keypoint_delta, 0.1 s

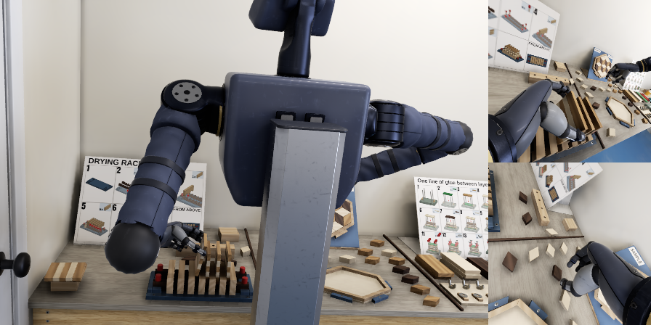R 247 499 1340, 0 100 0, -77 0 64, 15, tips 15 26 124, 15 68 126, 6 43 74, -10 40 66, -21 39 59. L -73 498 1137, 89 44 7, 9 -3 -100, 84, tips 15 5 124, 24 -94 125, 6 -94 125, -10 -43 56, -22 -42 51. Base. Camera 1491, 2 22 98, 100 -9 0

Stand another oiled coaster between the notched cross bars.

R500500500496500503503500498t500500500i500500500m500500500r500500500l500500500 L503502500499502515501502485t500479502i499512501m500509500r500500500l500500500 B500500500
